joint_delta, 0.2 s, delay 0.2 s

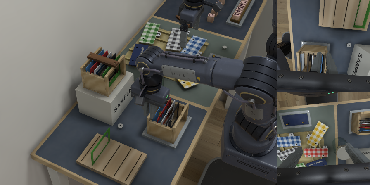R joints -49 24 -8 83 -12 86 43, 377 5 253, 0 0 -100, 0 100 0, 110. L joints 66 10 65 106 -31 72 -81, 382 318 147, 1 -1 -100, 100 0 1, 12. Torso joints 523. Base. Camera 53 1018 1027, 33 -62 -71, -89 -46 0

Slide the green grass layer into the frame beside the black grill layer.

R499499500499500502501500 L446638439323392569447500 B500500500
